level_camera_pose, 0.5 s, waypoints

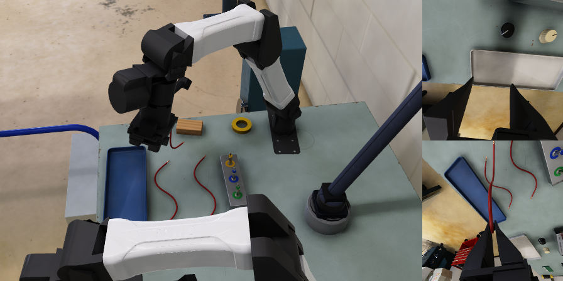R -113 713 676, -20 97 -13, 95 16 -27, 9. L -115 772 308, 0 100 0, 3 0 -100, 75. Camera 900, 1 72 69, 100 -1 0
R472678419480597487595516473009 L471693327500600500503500400075

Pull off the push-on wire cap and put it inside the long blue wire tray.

R450688409473594480594530514006
